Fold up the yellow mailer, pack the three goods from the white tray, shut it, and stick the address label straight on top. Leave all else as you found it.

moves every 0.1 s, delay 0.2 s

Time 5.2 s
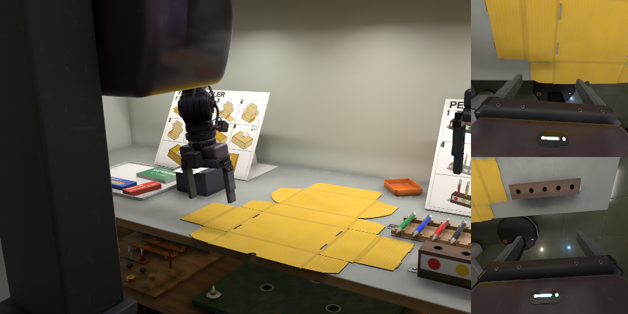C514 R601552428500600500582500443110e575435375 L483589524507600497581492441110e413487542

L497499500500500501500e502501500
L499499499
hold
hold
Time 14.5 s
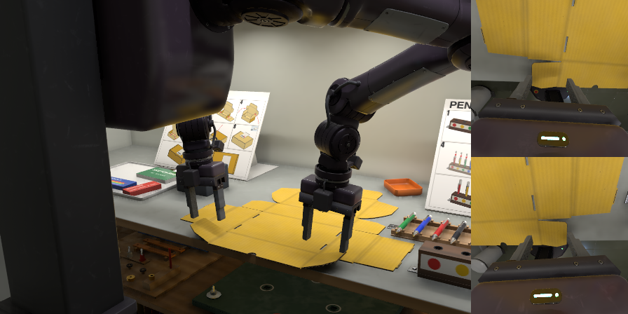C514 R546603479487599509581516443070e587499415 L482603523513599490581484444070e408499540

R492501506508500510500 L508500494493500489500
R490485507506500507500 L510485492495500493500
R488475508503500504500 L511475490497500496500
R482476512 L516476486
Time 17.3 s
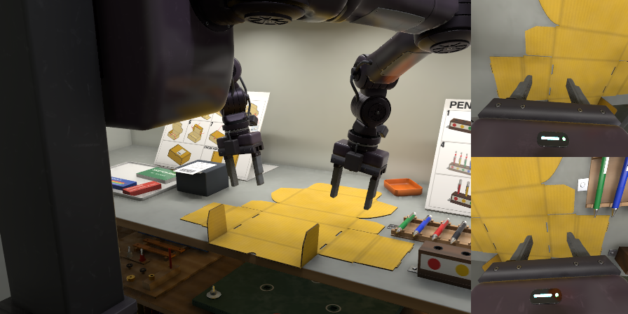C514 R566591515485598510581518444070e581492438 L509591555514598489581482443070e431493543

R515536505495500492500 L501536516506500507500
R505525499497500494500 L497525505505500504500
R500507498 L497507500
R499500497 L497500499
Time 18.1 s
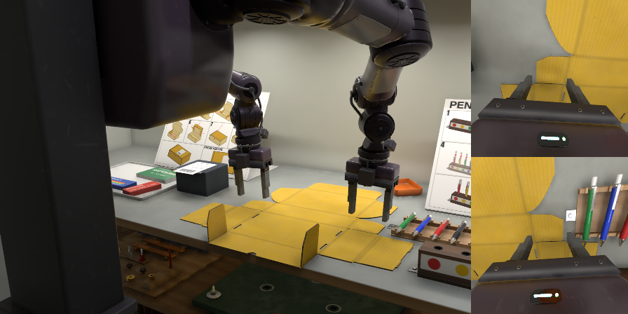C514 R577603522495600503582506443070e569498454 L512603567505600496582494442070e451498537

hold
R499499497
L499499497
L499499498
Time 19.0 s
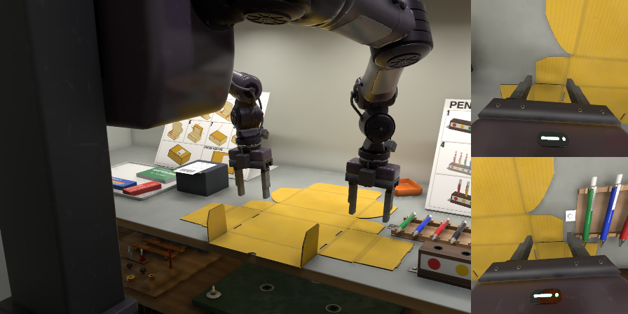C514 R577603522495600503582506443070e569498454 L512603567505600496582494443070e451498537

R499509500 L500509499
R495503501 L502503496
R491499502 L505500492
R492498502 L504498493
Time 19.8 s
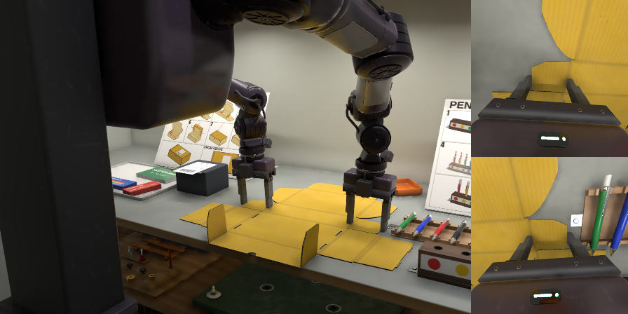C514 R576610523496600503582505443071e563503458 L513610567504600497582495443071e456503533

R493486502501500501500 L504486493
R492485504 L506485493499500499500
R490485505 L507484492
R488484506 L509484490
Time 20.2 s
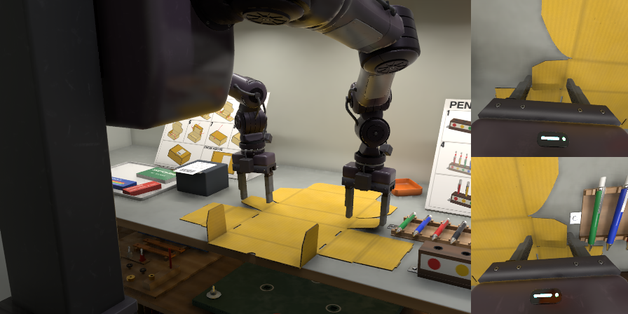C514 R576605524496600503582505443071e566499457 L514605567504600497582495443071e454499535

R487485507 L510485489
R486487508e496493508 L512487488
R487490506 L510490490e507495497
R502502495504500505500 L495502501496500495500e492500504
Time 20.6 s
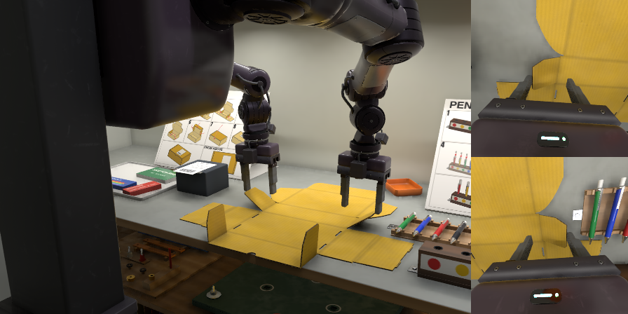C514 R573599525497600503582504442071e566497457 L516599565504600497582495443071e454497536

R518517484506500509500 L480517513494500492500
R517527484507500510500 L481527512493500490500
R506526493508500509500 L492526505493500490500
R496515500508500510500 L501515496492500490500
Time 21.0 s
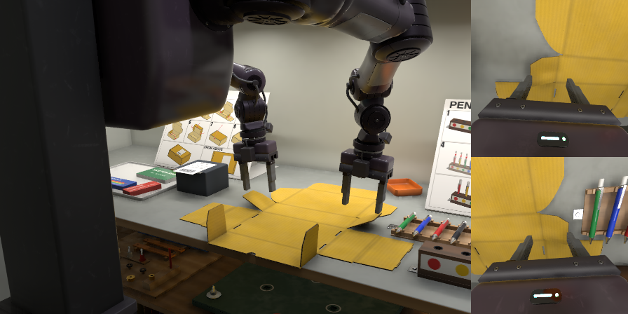C514 R575600524490599506581512443070e570497454 L514600566509599493582489443070e450497537

R491499505508500510500 L507499492493500489500
R489484506506500507500 L508484491495500492500
R487475507503500503500 L510475489
R482476511501500501500 L516475485499500499500
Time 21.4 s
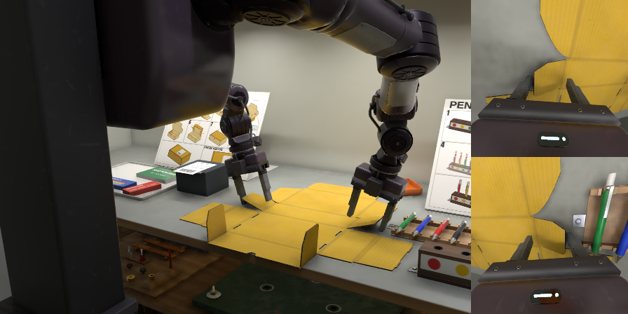C514 R575607524475595517578530445070e571503449 L514607567525595483578470445070e445503537

R477483514500500501500 L521482482499500499500
R473488518502500503500 L524489479497500497500
R472493520504500506500 L526493478496500494500
R472505519507499509500 L526505478493500491500e513509492
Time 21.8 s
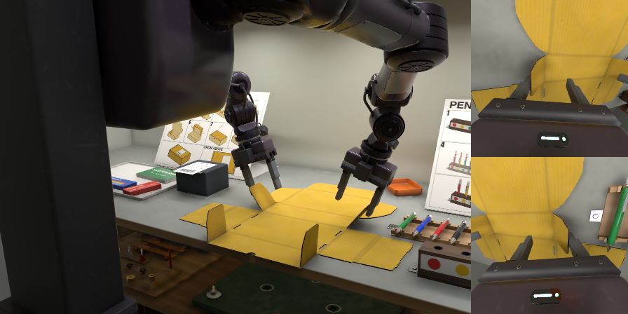C514 R567597530472594520577534446070e572499449 L523597560528594480577465446070e445500538

R476511516509500511500 L522512482491500489500
R484515510510500513500 L514515488490500487500
R491514504511500513500 L507513492491500486500
R496508500507500509500 L501508496494500491500
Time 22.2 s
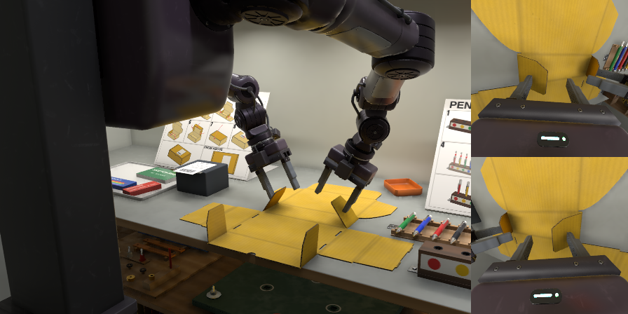C514 R556600537459586529571550450070e568506451 L534600553541586470571449451070e448505535

R498500498502500502500 L498500498498500498500
R500488496496500495500e506488501 L496488500504500505500
R504475493491500490500e512475499 L492475502508500511500
R509468487490500487500 L485468505510500513500
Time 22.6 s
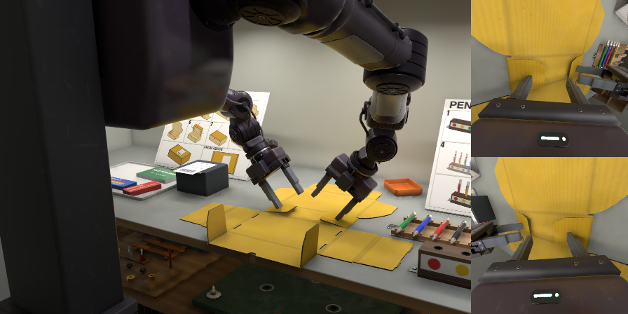C514 R555602538450579535565561455070e567509450 L535602552550579465565439455070e448508534

R511471479490500486500 L477471505510500513500
R514477471490500487500 L468477506510500512500
R516485464491500489500 L462485506509500512500
R516495459493500491500 L456495505506500509500
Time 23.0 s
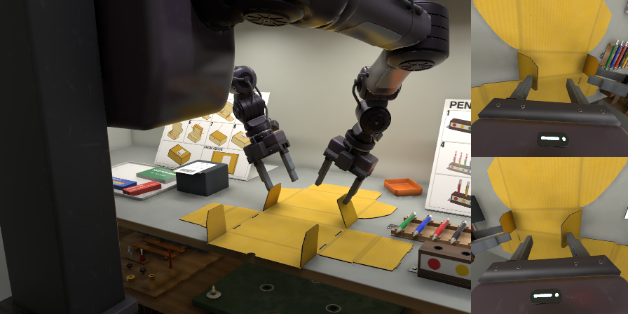C514 R559590532468592523576539447070e576496446 L527590554532592478575461447070e440497541

R516502455495500494500 L452502504504500507500e473491507
R515505453495500495500 L450505503504500506500
R515506452495500494500 L451506502504501505500
R515509454496500494500e509495475 L451510502504500506500
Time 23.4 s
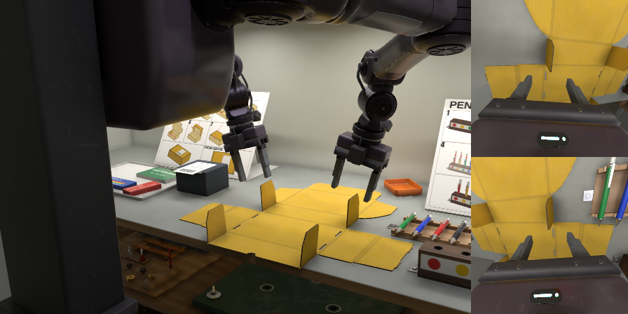C514 R567588517480597515579525444070e582493437 L510588556521597486580475445070e430493543

R515515458495500494500e505499481 L455514503505500507500
R513527471495500494500e499509497 L468527504505500507500
R510537484495500494500e494515511 L483537505505500507500
R505526494496500496500e494512513 L493526504
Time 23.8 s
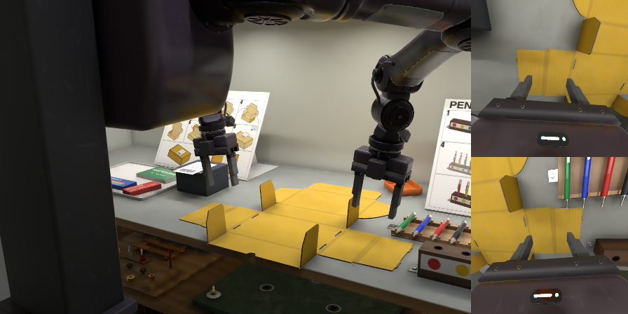C514 R574592497489599508581514443070e587492424 L489592557511599492581486443070e416492543

R502508498e497505507 L498508501
Re499501503
R498498497
hold
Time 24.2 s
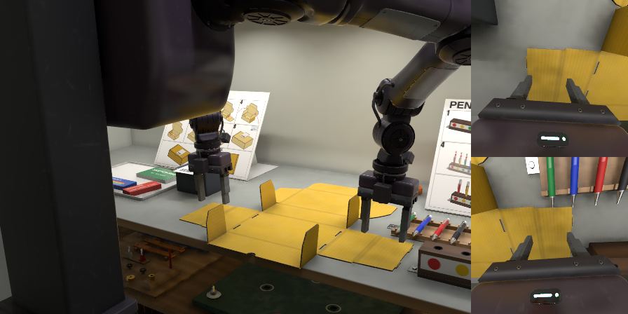C514 R578603494495600503582506442070e585496427 L485603558505600496582494443070e419496543

hold
R500500501 L501500501
hold
hold
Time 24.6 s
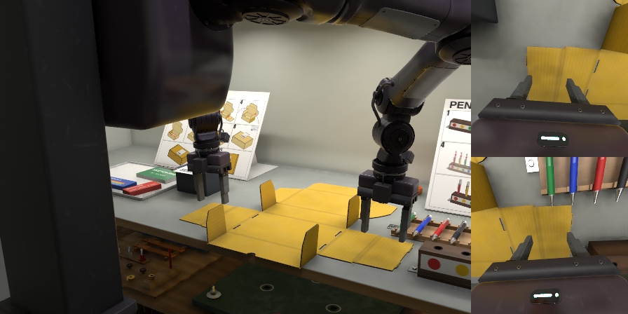C514 R577603493495600503582506442070e585496427 L485603558505600496582494443070e419496543

hold
R506508494 L492508505
R513517489 L485517510
R510518491 L488518508
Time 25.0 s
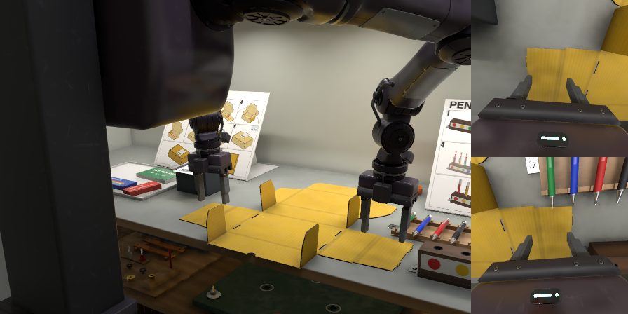C514 R577603493495600503582506442070e585496427 L485603558505600496582494443070e419496543

R502512498 L497512502
R495506502 L504506496
R492500505 L507500493
R492498505 L506498494
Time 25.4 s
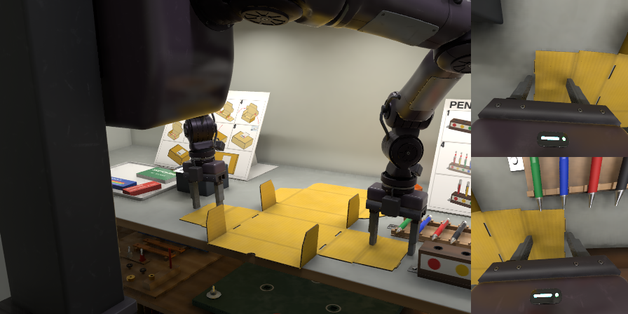C514 R581610491495600503581506442070e584499427 L481610561505600496582494443070e420499542

R495496503 L504495496
R495493503501499500500 L504493496500500499500
R495491503 L504491496501500500500
R494489504499500498500 L505489495502501502500
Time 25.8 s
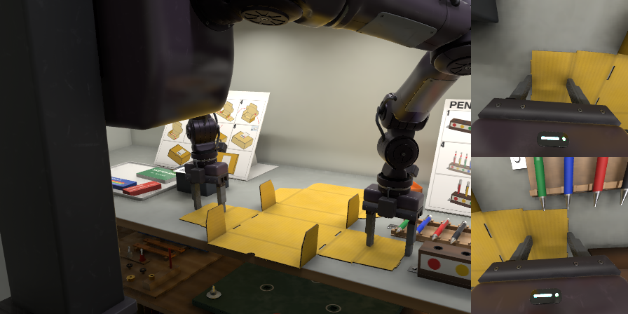C514 R580610492496600502581505442071e584499427 L482610560504600497582495443071e420499542

R493488505497500496500e498492513 L506488495502501503500
R492487506497499496500 L507488494503500504500
R491486507497499496500 L509487493503500504500
R489485508498500497500 L511485491503500503500
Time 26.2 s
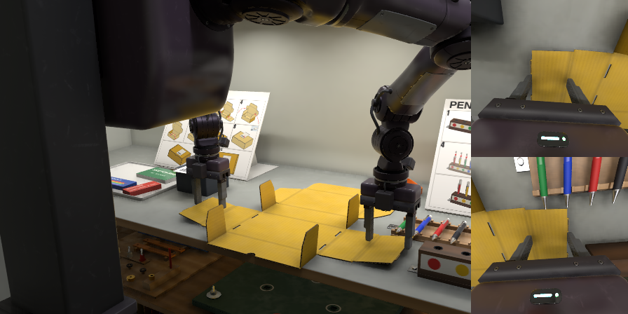C514 R579606492502600498582498442071e584496431 L482605560498600501582502443071e423497543

R486485510499500498500 L513484490502500502500e516493500
R484485512500499499500 L515484488e515493500
R485487510502499502500 L514487489499501498500
R500499499506499507500 L499499500495501493500
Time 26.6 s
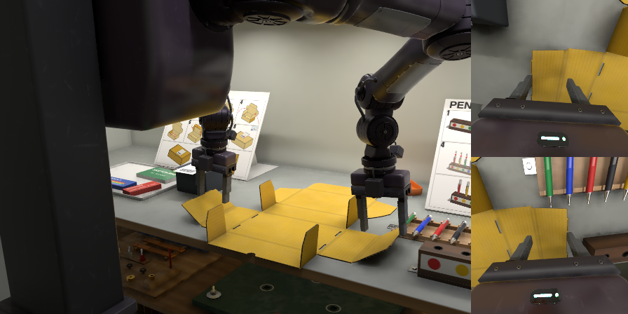C514 R577600494508600494581490442071e583494434 L485600558492600505582510444071e427495543

R516512487509500512500 L483511513491500488500
R518519485510500514500 L481519514489500486500
R512520489510500513500 L486520509490500486500
R504518494509500510500 L493518503492500489500
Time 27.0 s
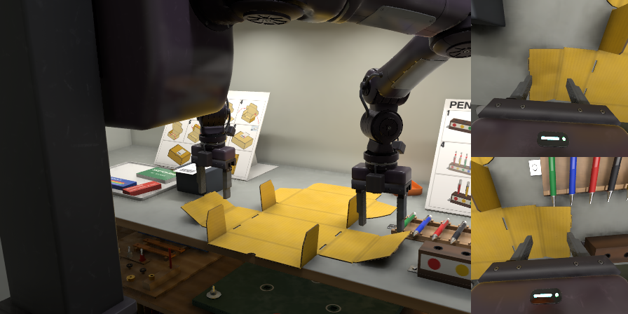C514 R578600493499600500582500443070e585494428 L484599559500600499582500443070e421494543

R499512499507500507500 L500512499495500492500
R491496507 L509496492
R484481512500500500500 L515481487500500500500
R481472513498500497500 L517472486502500503500e512488504
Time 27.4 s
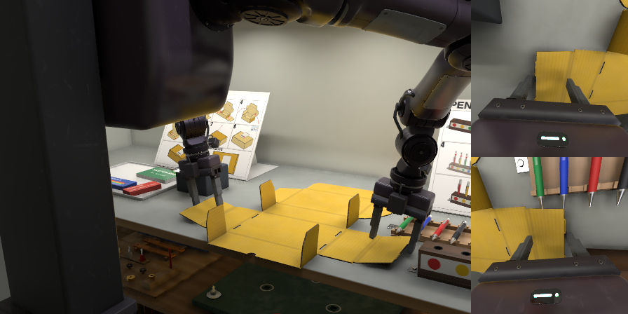C514 R581607491483598512580520444070e586498420 L481607561517598488580479444070e413499541

R477470516497499497500e500488518 L521471483503501503500e517488504
R479473515497500497500e499488519 L520473483503500503500e517490503
R478474516 L521474483
R476475517 L523475481499500500500
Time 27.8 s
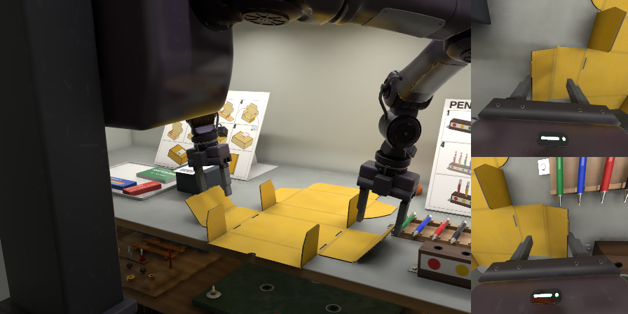C514 R573595497487599509581515443070e586493425 L489595555513599491581484443071e417493543

R475477517502500502500 L524476480498500498500
R473479519503499504500 L525479479497500496500
R471482520504500506500 L527482478496500495500
R470487522506500508500 L529487476495501493500
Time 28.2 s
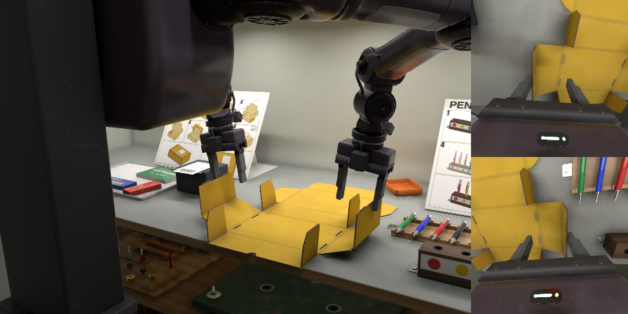C514 R563585504486599510581517443070e585491429 L499585548514599490581483444070e421491544

R471491520507500508500e497504508 L528491477494500491500
R481495512505500505500 L517495485495500494500
R495499502501500502500 L502499497
R515506487498500498500 L484505511502500502500
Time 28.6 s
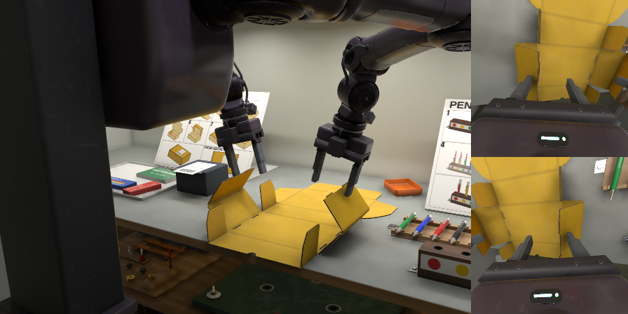C514 R552580512477596516578528445070e584492431 L511580540523596484579472445070e424492544

R530511476496500494500 L469510522505500505500e492495502
R536513471495500494500 L463512527505500506500e487495501
R537512471496500495500 L463512527504500505500e485498500
R536511472498500496500 L463513527503500504500e483498499
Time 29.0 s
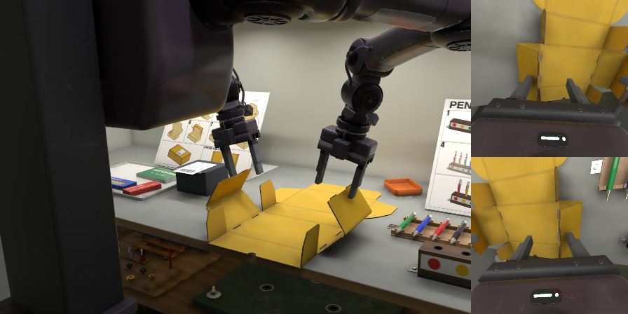C514 R559583506481597513580523444070e586491427 L503583546519597486579476444070e419491544

R532508474498500497500 L467508526502500503500e485498499
R516490483497499497500 L486489519502500502500e498493501
R500472496497496496500 L510471512501500502500e517488503
R491475507498491495500 L531474509500500501500e536490503
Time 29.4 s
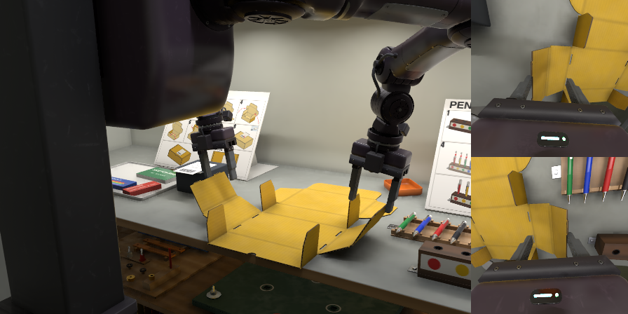C514 R573587497486598510581517444070e588490421 L489587556514598490581482443070e413490543

R488489514498486496464 L543490508498500499476
R488496519498484496500 L547502508496500498500
R488498522498484496500 L546510508495501497500
R486501521498484496500 L540521506494501496500
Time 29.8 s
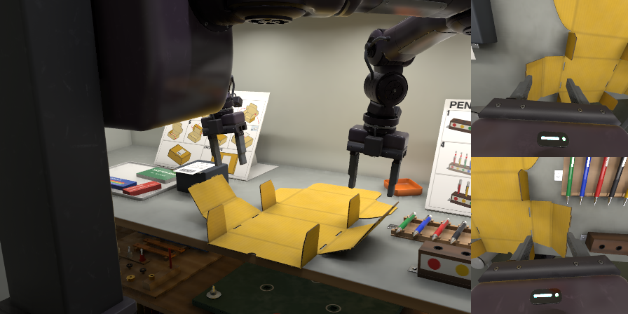C514 R571579498491599506588510454070e587486425 L500579561514598489581483443070e424487544

R485504521499484496500 L531527505495500496500
R485509524499484496500e482500538 L517519503497500497500
R486513525499485496500
R490509516499491497500
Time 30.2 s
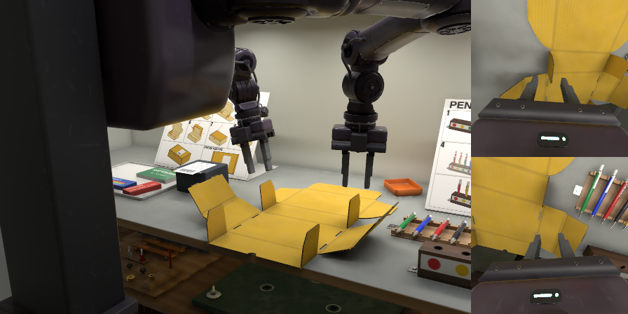C514 R564580510497600501598503480034e580486443 L519588565519596480579473445046e450494538

hold
hold
hold
hold
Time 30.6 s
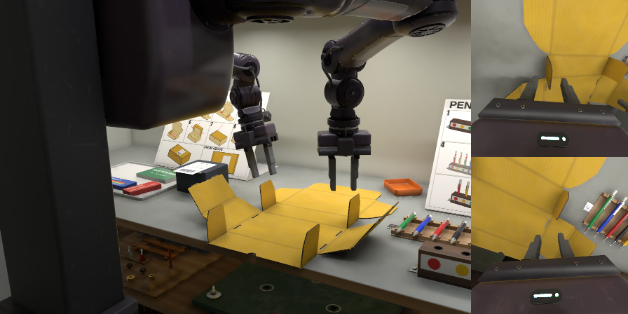C514 R561584516500600499600500491034e576486449 L519589566520596479579472445046e449494538

L499499498
L498499498
L497499497
hold
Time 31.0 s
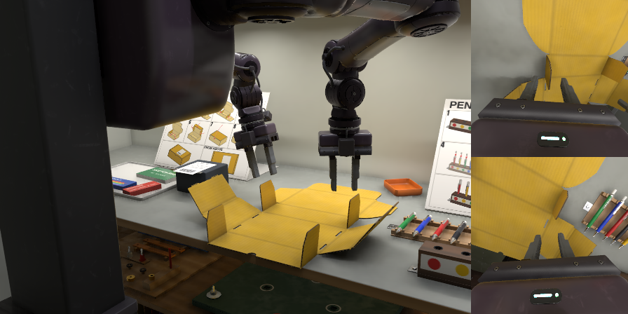C514 R561584515500600500600500491034e576486448 L520589566519596480579472445046e449494538

hold
hold
R500500499500493500500 L499510496
R500500499500485500500 L498522495e512510492
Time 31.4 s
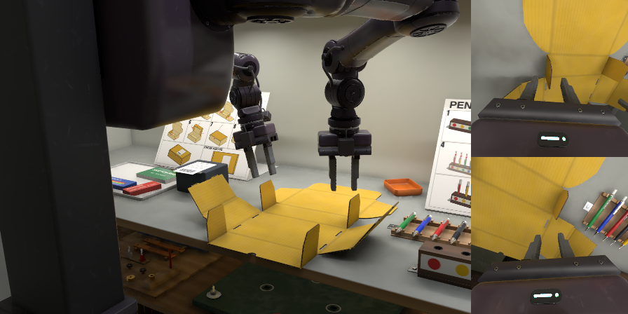C514 R561584515500600500600500491034e576486448 L519589566520596480579472445046e449494539

R499499499500483500500 L498527495
R499499499500484500500 L499523497
R499499499501490500500 L498514497
hold
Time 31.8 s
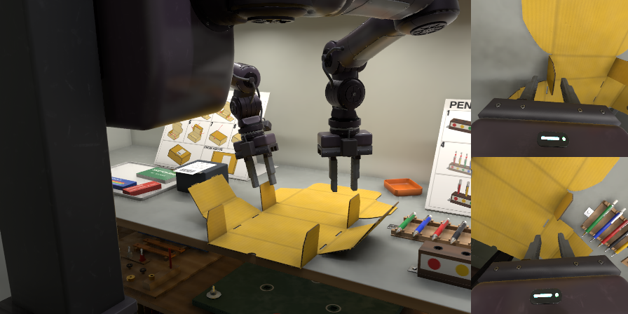C514 R561584515500600499600500509034e576485449 L519597565519596479579472445046e452498537

L498499498
L498499498500499500460
L498499498500499500460
L498499498500500500460
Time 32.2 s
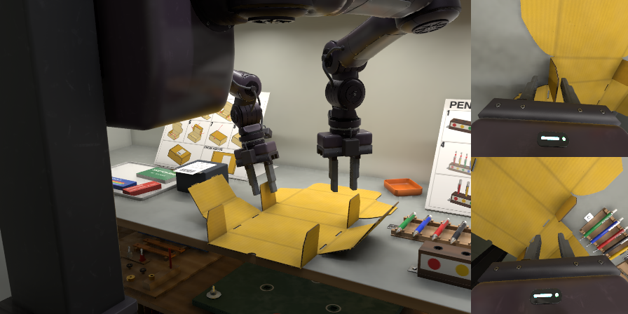C514 R561584515500600500598500517034e576485448 L519601564520596480579472445046e453500535

hold
hold
L498498497501500500465
hold
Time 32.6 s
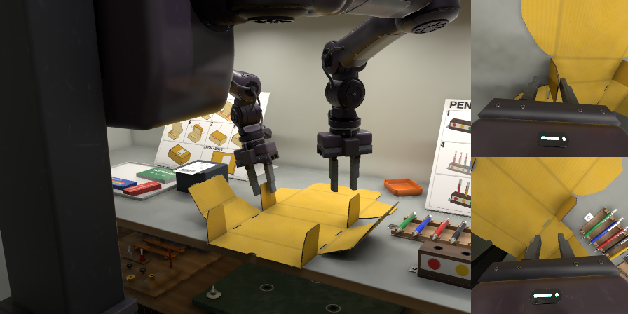C514 R561584515500600500599500517034e576485448 L519601564520596480579472445035e453500535

L498499498500500500500
hold
hold
R500499499500499500500 L498499497501500499500
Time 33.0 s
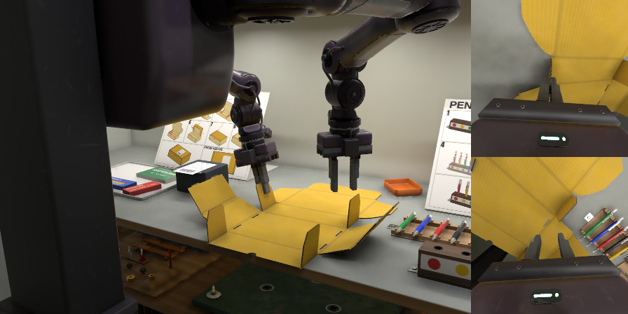C514 R561584515500600500599500517034e576485448 L519601564520596480579473445003e453500535

R500499499500494500500 L496499495505500496500
R499499499500488500500 L495497495509500493500e460506513
R498499499500485500500 L494496494513500490500
R498499499500484500500 L494495494515500489500
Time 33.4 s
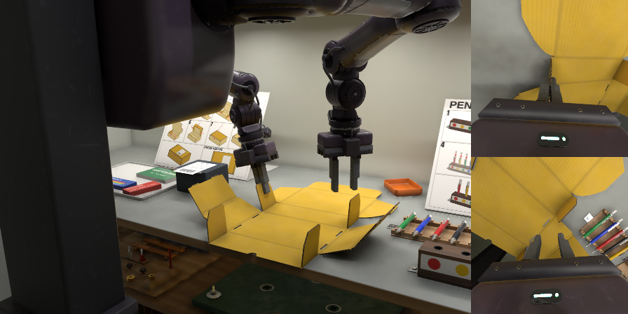C514 R562584515500600500598500521034e576485449 L519600564522596483578473444002e448500538

R499499499500483499500 L495496493515500488500
R500499498500483499500 L496496493515501488500
R501499499500483500500 L496496493515501488500
R501499499500483500500e497494505 L495497493515500488500
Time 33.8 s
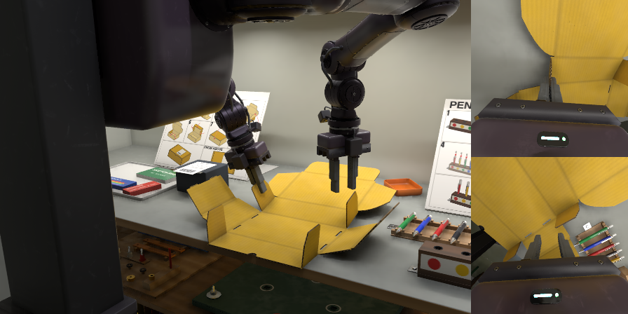C514 R561584515500600500590500544034e576483449 L517598561536593504575474439002e426502541

R500500498500483500500 L495498492516500488500
R499499499500483500500 L495498492516500488500e479505496
R499499499500484500500 L495499492515500488500e482506495
R500500498500484500500 L495500492515500488500e487509494
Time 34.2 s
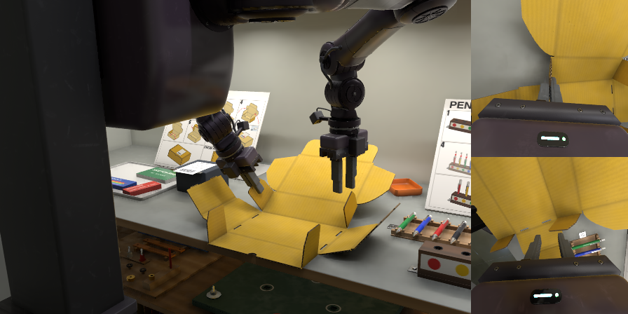C514 R561584515500600500575500566034e575481450 L515597558550583524570477433002e412504540

R500503498500487500500 L494501492516500488500e492511494
R500506499 L494501493516500488500
R500509499 L495501495512500491500
R500511499
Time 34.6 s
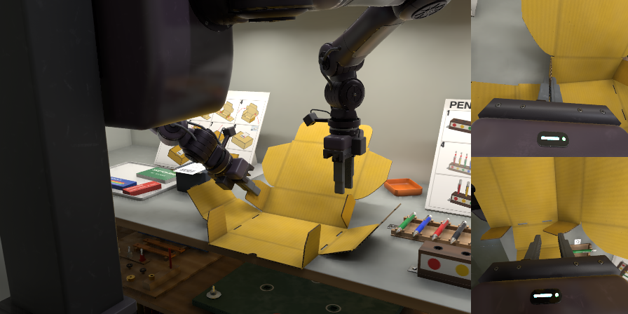C514 R561585515500600500557500582034e575480451 L513597555563564543567482428002e405509536

R500511498 L500500499502501499500
R500508499 L501499499501501500534
R500505499
hold
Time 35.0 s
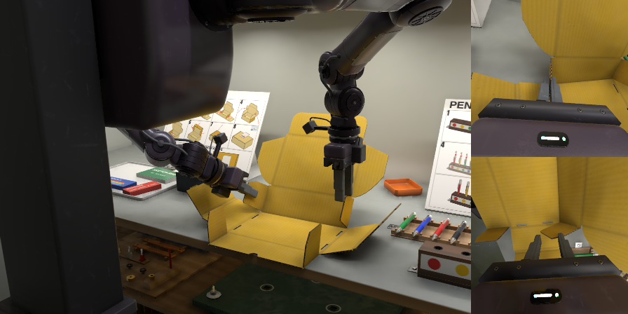C514 R561589515500600500557500582034e574482452 L512597554567557547566484426002e405510536

hold
L500500500
L500500499501500499500
hold
